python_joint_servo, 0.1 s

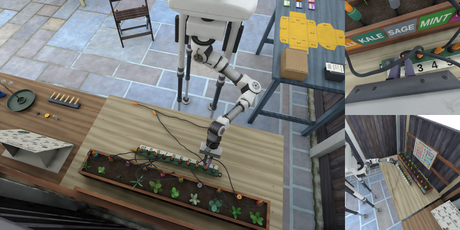R joints -81 70 90 111 -50 -61 -33, 804 178 73, 66 -1 -75, -2 -100 0, 12. Torso joints 652. Base. Camera 1146 114 1151, -48 -16 -86, -29 96 -2
arm.servo_j([-1.410, 1.217, 1.576, 1.940, -0.875, -1.063, -0.569])
arm.gripper.move(0.012)
torso.move(0.652)
base.move(0.000, 0.000, 0.000)

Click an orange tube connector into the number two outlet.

arm.servo_j([-1.396, 1.208, 1.594, 1.911, -0.879, -1.066, -0.561])
arm.gripper.move(0.000)
torso.move(0.651)
